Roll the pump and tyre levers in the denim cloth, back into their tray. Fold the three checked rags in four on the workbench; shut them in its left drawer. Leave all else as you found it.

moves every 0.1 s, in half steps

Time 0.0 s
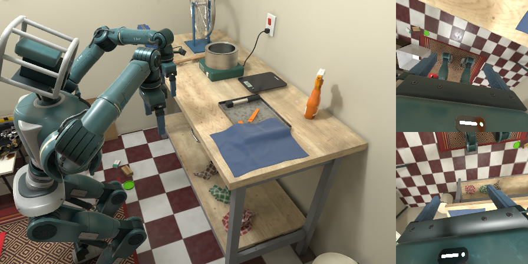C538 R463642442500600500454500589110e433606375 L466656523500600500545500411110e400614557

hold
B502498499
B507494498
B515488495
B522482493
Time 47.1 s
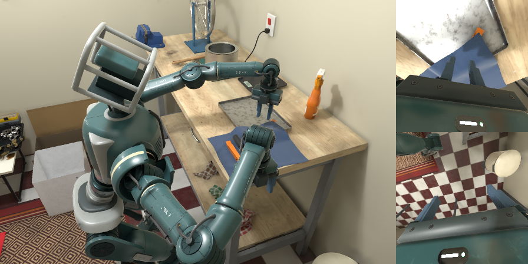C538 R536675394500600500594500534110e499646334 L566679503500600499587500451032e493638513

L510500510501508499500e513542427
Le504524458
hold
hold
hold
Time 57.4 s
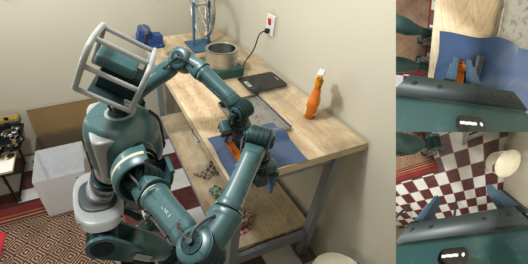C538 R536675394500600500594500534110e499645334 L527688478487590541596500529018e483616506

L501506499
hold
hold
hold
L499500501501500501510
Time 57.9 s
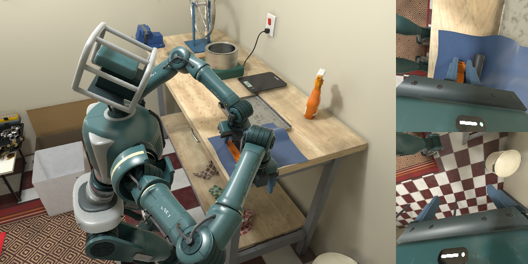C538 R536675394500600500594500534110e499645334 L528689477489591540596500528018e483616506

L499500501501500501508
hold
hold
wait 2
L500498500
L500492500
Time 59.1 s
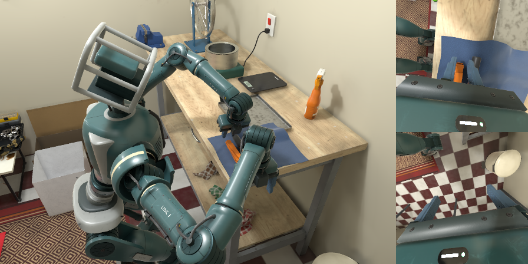C538 R536675394500600500594500534110e499645334 L526682479489591539596500528026e481614508

L483482508483498494500
L479486509477496494500
L477488511472494491500
L476488512472494491500
L474486514472496491500
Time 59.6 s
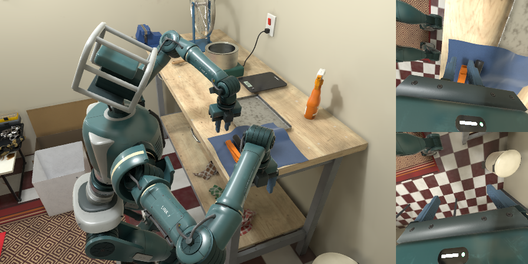C538 R536675394500600500594500534110e499645334 L520678482495599516595499532026e474608525

L474488511473496492500e460490566
L479490509477496494500
L484492507485496495500
L491496505490498498500
hold
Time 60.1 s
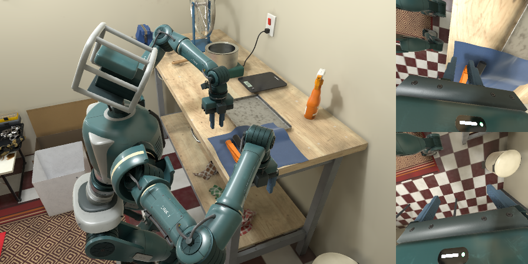C538 R536675394500600500594500534110e499645334 L516676484500600500594500534026e466607538

hold
L499500499500500500500
hold
L501500499
L503504492
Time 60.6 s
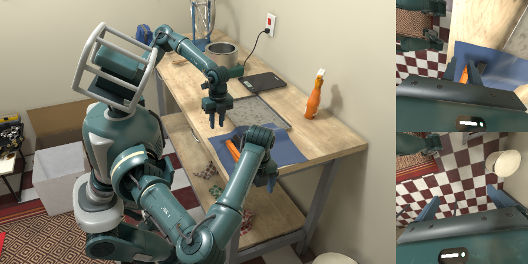C538 R536675394500600500594500534110e499645334 L516676484500600500594500534026e466607538

L506508480
L511514462
L517520445
L520524431
L523526423e537510434
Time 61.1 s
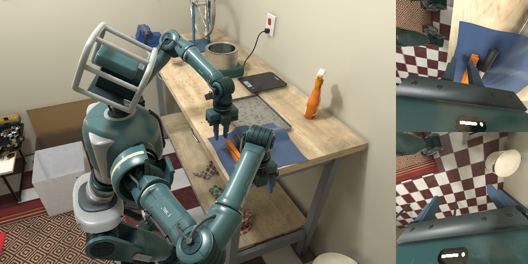C538 R536675394500600500594500534110e499645334 L520681469500600500594500534026e473609529

L523526423
L520526428
L514526451
L509528475
L503526492
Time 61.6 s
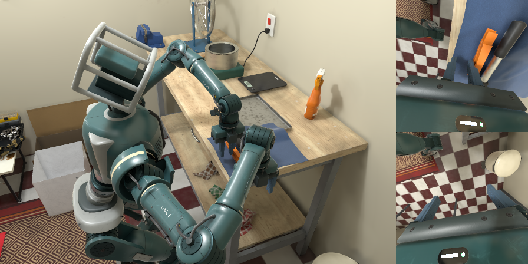C538 R536675394500600500594500534110e499645334 L524688456500600500594500534026e481614514

L501526499
L501524501
L504520502
L508512503
L510504504
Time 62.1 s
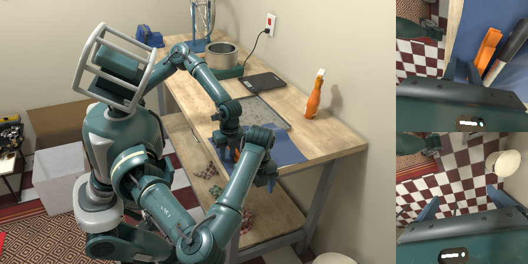C538 R536675394500600500594500534110e499645334 L525694456500600500594500534026e483616514

L511500506
L513500505
L513500505
L511500503
L513500505
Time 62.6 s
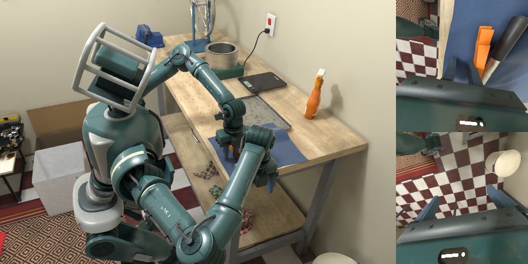C538 R536675394500600500594500534110e499645334 L528694457500600500594500534026e484618514

L513500505
L513500505
L510500504
L511500506
L513500505
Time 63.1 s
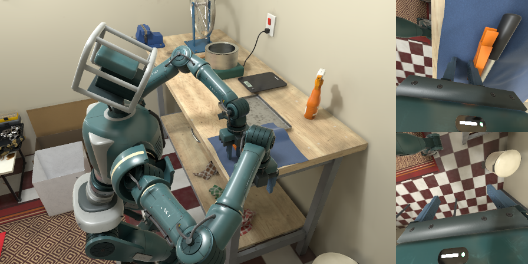C538 R536675394500600500594500534110e499645334 L531694458500600500594500534026e485619514

L511500503
L510500504
L508500503
hold
hold
L501500501
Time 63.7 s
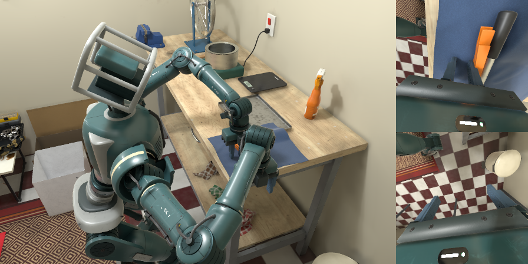C538 R536675394500600500594500534110e499645334 L533694459500600500594500534026e485620514

hold
hold
hold
L496500498
L490500498
L482500498e490486501
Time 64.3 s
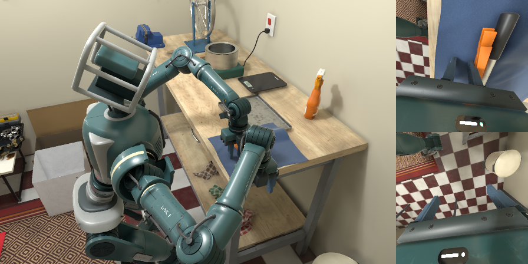C538 R536675394500600500594500534110e499645334 L533694459500600500594500534026e485620514

L477500500
L476498509
L478498521
L484500529
L487500532
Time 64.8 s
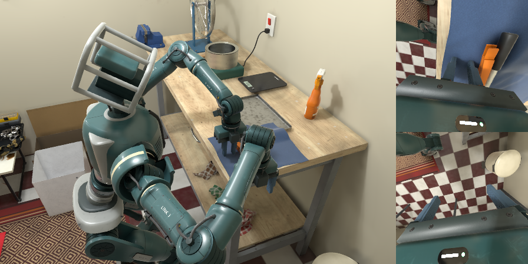C538 R536675394500600500594500534110e499646334 L527694463500600500594500534026e482616519

L488500531
L488500531
L492500527
L500500520
L507500513
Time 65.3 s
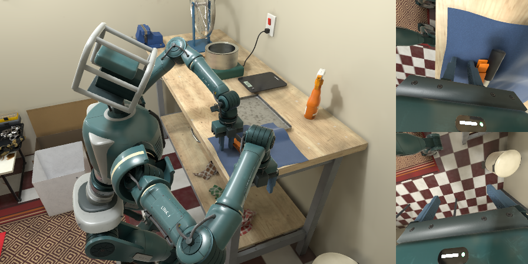C538 R536675394500600500594500534110e499646334 L525694471500600500594500534026e479615526

L511500509
L511500506
L513502505
L511502503
L510500504
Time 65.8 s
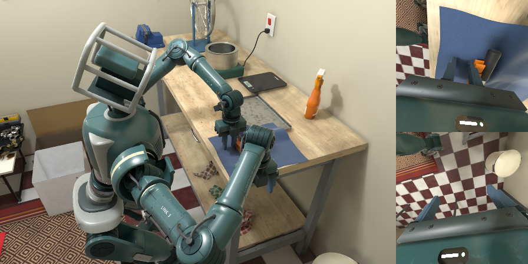C538 R536675394500600500594500534110e499646334 L528694472500600500594500534026e480617526

hold
L504500502
hold
hold
hold
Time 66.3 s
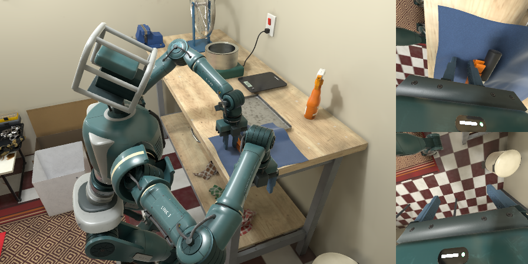C538 R536675394500600500594500534110e499646334 L529694473500600500594500534026e480617526

R497502511500500500493 L497498500500500500510
R494504525 L493496501
R492506547 L486490503
R489510566500500500493 L480486502
R487512579 L476486504
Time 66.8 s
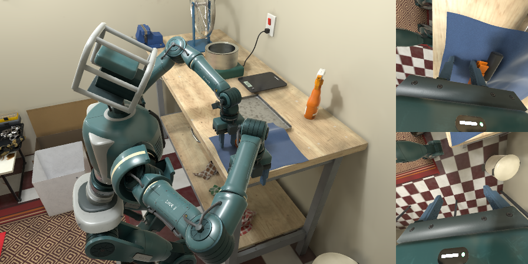C538 R535676404500600500594500534096e504641338 L526692473500600500594500534036e479615527

R486514586500498500493 L473486507e480478511
R486518586 L469484514
R484524582501500501493e537466556 L464484526
R486530572e531474553 L460484539
R489532558500500500493 L458486549
